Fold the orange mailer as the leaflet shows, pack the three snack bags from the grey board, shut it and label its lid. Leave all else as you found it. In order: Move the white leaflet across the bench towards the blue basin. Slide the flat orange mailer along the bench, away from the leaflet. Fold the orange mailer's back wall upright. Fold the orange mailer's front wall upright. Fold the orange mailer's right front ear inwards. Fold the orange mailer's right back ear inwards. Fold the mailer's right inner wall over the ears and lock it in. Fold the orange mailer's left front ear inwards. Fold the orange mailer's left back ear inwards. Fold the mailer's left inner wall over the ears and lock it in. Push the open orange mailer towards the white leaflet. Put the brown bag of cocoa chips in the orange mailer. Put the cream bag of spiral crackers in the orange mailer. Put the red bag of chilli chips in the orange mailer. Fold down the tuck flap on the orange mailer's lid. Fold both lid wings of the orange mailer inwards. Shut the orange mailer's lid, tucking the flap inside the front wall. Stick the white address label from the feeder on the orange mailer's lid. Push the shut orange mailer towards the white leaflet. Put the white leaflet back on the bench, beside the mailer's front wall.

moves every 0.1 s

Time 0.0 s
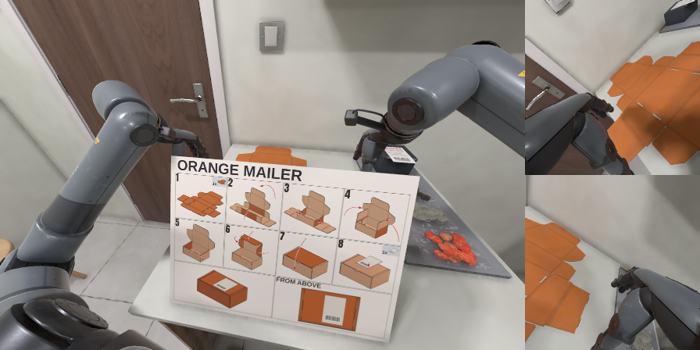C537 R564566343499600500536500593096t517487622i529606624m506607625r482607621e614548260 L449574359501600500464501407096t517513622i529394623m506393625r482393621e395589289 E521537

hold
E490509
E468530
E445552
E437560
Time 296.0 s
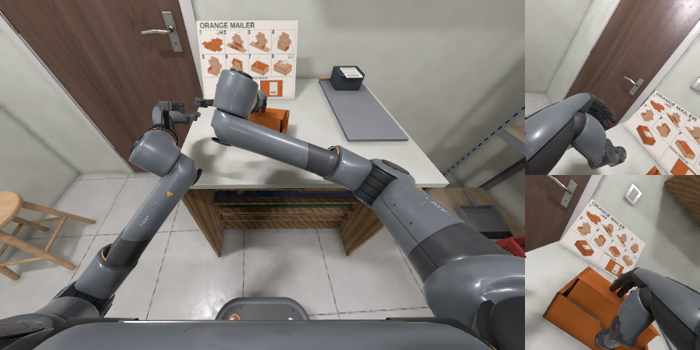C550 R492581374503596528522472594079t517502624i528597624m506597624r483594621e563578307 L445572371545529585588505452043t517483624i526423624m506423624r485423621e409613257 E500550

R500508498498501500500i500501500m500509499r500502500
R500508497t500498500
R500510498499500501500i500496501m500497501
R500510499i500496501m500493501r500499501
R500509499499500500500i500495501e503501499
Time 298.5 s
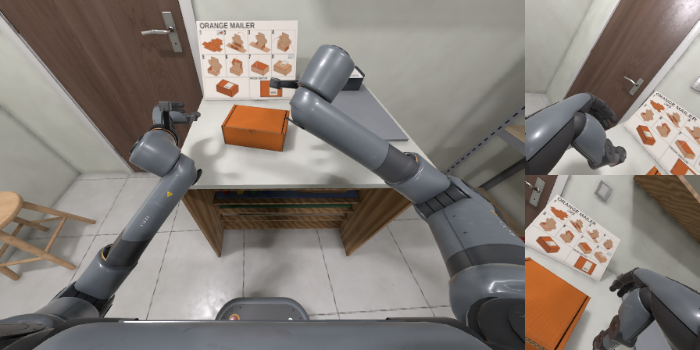C550 R530569376499594535522466591079t517499624i528594625m506595625r483594621e593579296 L445572371545529584587505451043t517483624i526423624m506423624r485423621e409614257 E500550

R526498514504498499500t500511500i499490500m500489500r501490500 L497499505497510506500t500512500i501489500m500488500r499489500
R539497521505497499500t500511500i499489500m500488500r501489499 L496498507496514509500t500517500i501485500m500484500r499484500
R544497523506497498500t500511500i499490500m500489500r501489499 L496497507496515510500t500518500i501487501m500483500r499485500
R543497523507497498500t500503500i500499500m500499500r500495500 L496497507495516510500t500517499i501486501m500483500r499486500
R542497523507497498500t501514499i500493499m500496499r500497500e520496483 L496497507495516510500t500517496i502483497m500483498r498483498
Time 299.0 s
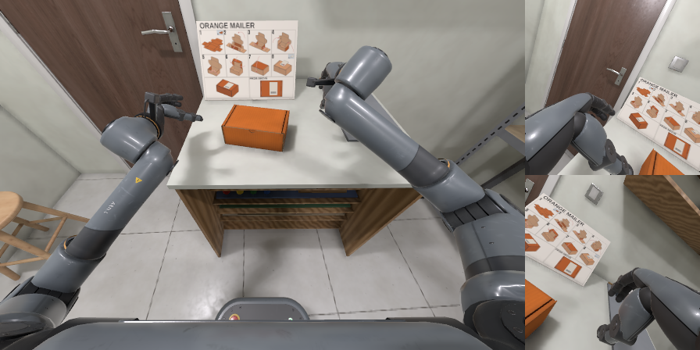C550 R551567388500589545515456588053t517512624i527582625m506582625r484580621e603579288 L444572375560543567569514429092t516508623i528400625m506398625r483400621e397604257 E500550

R543497524506497498500t500501500i500497500m500498500e518494485 L496497507496515510500m500488498r499487498
R543496523506497498500t500505500i500495500m500496500e515496486 L496497508496515510500
R543496523507497498500t499497500i500501500m500499500e512497487 L496497508495516510500
R542497523507497498500i500501500e510497489 L496497508495516510500
R543497523507497498500m500501500e508496492 L496497507496515510500
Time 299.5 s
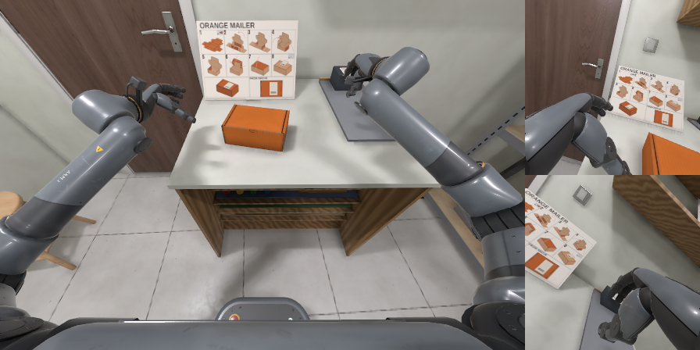C550 R575565401501584555508445583047t517516624i526579625m506578624r484580621e610576281 L443571378567560544543518411096t516516620i529391622m506389623r482390619e384586261 E500550

R543497523507497499500 L497498508496515510500
R543497523507497499500t500499500 L497497508495515510500
R542498523506497498500 L496497508495515509500
R543496524507497498500 L496497508495516509500
R543496524507497498500 L498497508496516510500
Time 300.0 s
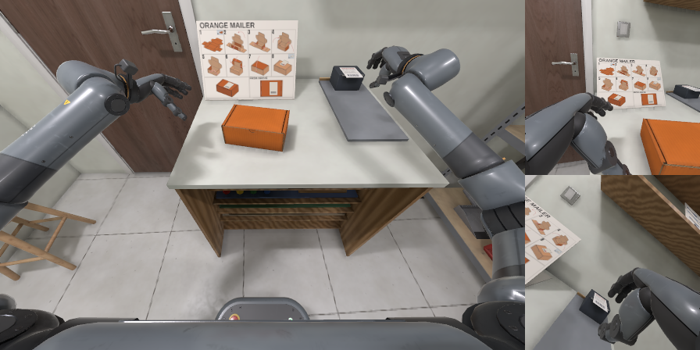C550 R596563412500577563502437577048t517515624i526579625m506579624r484580621e612573280 L442570381565573522515516402096t516517620i529391622m506389623r482390619e381570268 E500550

R533498518505498498500 L498496508496515510500
R516498508 L499497508495515510500
L499497507496516510500
L499497507496516510500
L499497507496516510500
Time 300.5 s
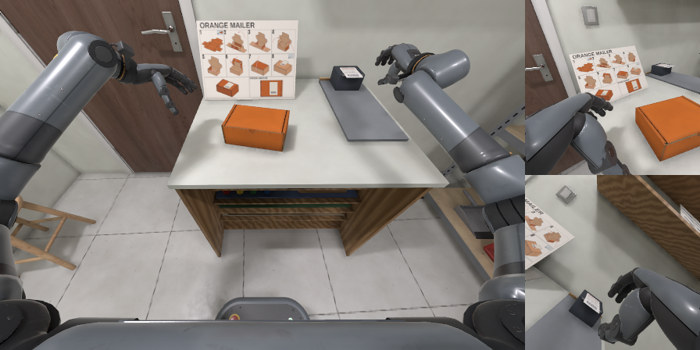C550 R604562417500574567499433574048t517515624i526579625m506579624r484580621e612570282 L442569385553585499483509402096t516517620i529391622m506389623r482390619e387564281 E500550

L500497508496516510500
L501498507498515510500
R500500500 L502498506500515510500
L504499505502516509500
L505499505503517508500
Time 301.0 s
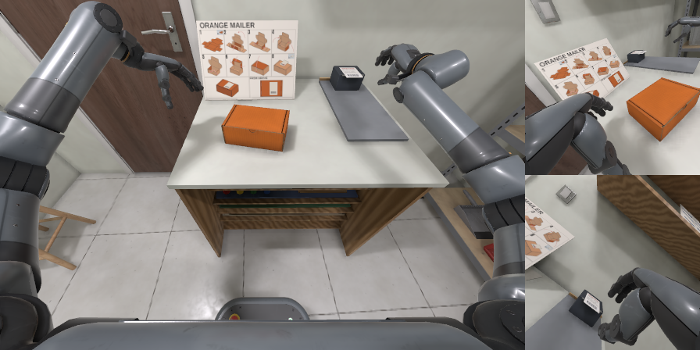C550 R604563417500574567500433574048t517515624i526579625m506579624r484580621e612570282 L442569388532593483451501413096t516517620i529391622m506389623r482390619e396558293 E500550

L506500505504517508500
L507500504505516507500
L507500503505516507500
L506500503505517507500
L506500504505517507500
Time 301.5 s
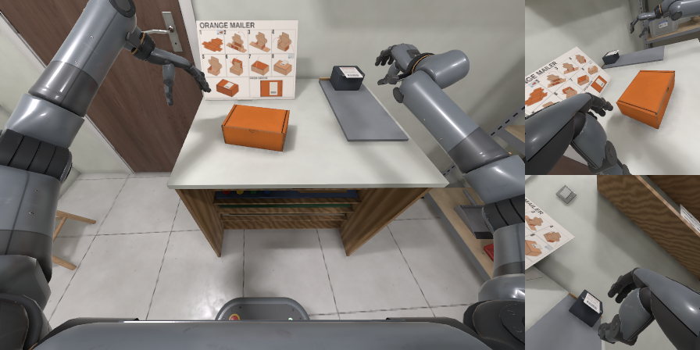C550 R604562417500574567500433574048t517515624i526579625m506579624r484580621e612570282 L445569390515598485426500433096t516517620i529391622m506389623r482390619e405555301 E500550

L507500504505517508500
L507500504505517508500
L507500503505516507500
L506500503505516507500
L506500503505517507500
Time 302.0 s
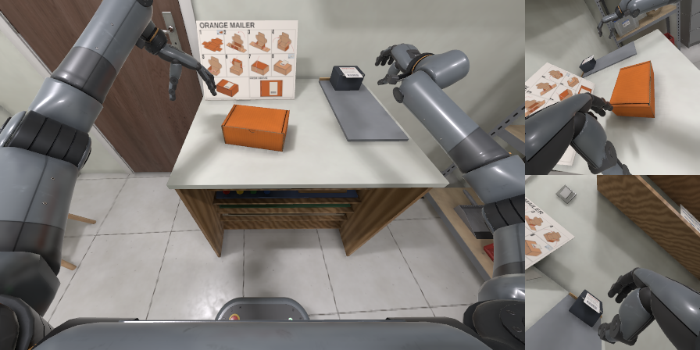C550 R604563417500574567500433574048t517515624i526579625m506579624r484580621e612570282 L448569392499600491411495456096t516517620i529391622m506389623r482390619e413550306 E500550

L507500503505517508500
L507500503505516508500
L505500503504513506500
L502500501
hold
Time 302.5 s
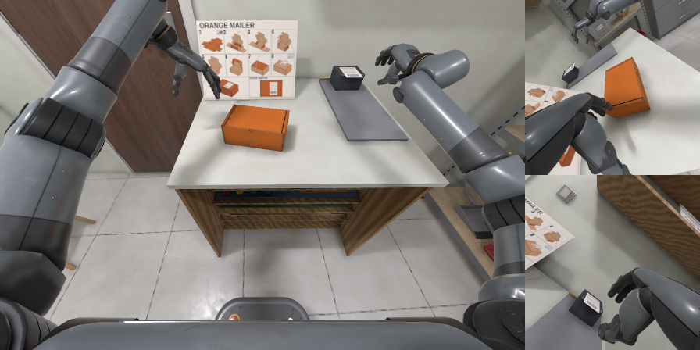C550 R604563417500574567500433574048t517515624i526579625m506579624r484580621e612570282 L450570394487599501403488478096t516517620i529391622m506389623r482390619e420547309 E500550

hold
hold
hold
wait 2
B504500500
B515500500
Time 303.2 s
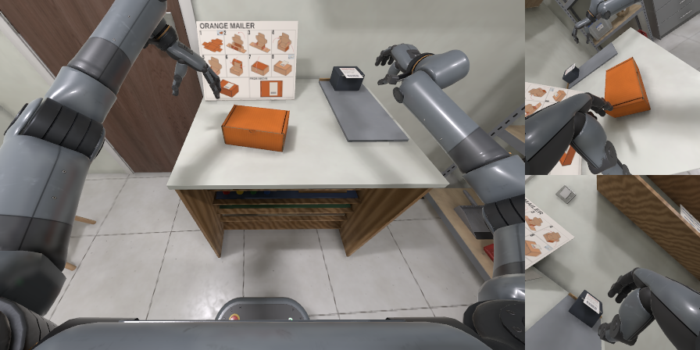C550 R604562417500574567500433574048t517515624i526579625m506579624r484580621e612570282 L450569394487599501403488478096t516517620i529391622m506389623r482390619e420547309 E500550

L501500501 B529500500
B542500500
L500504504 B551500500
B554500500
B550500500
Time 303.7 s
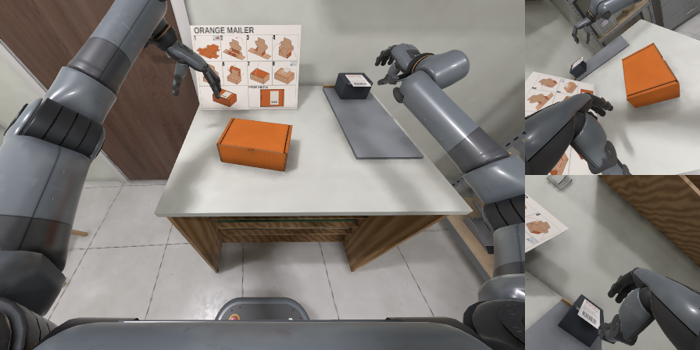C550 R604563417500575567500433575048t517515624i526579625m506579624r484580621e612570278 L450570394487599500403488478096t516517620i529391622m506389623r482390619e420547305 E500550

B541500500
B528500500
B513500500
hold
hold
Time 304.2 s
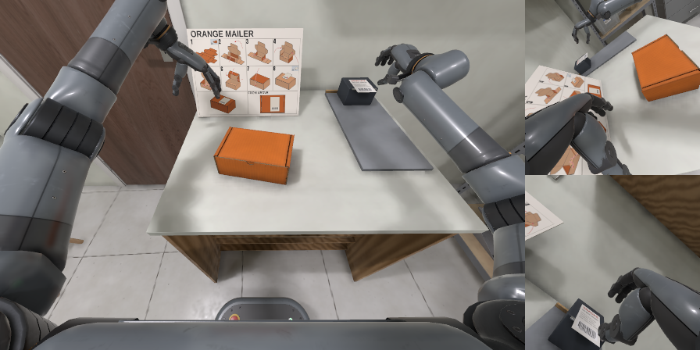C550 R604563417500574567500433574048t517515624i526579625m506579624r484580621e612570282 L450570394487599501403488478096t516517620i529391622m506389623r482390619e420547309 E500550

hold
hold
hold
hold
hold
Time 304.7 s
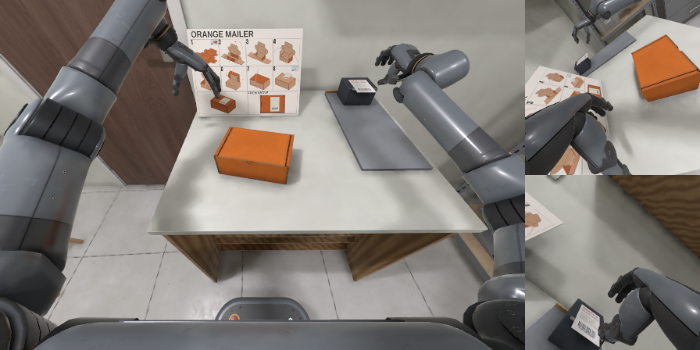C550 R604563417500574567500433574048t517515624i526579625m506579624r484580621e612570282 L450570394487599501403488478096t516517620i529391622m506389623r482390619e420547309 E500550

R500515503
R500530506
R499525505
R500508502
hold
